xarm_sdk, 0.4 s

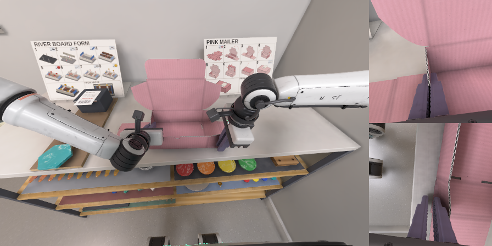R 408 -153 25, 13 6 -99, 99 -1 13, 10. L 530 121 26, 86 -2 -51, -2 -100 0, 2. Base. Camera 149 -4 423, 70 -3 -72, -4 -100 0
right.set_servo_cartesian([407.7, -153.0, 24.8, 172.4, -3.7, 89.7])
right.set_gripper_position(68)
left.set_servo_cartesian([530.0, 120.6, 25.6, 179.7, -59.3, -0.8])
left.set_gripper_position(16)
base.move(0.0, 0.0, 0.0)

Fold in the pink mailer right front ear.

right.set_servo_cartesian([466.5, -114.6, 25.4, 176.0, -6.1, 89.9])
right.set_gripper_position(69)
left.set_servo_cartesian([529.7, 121.3, 19.2, 179.8, -59.1, -1.0])
left.set_gripper_position(0)
base.move(0.1, 0.0, 0.0)
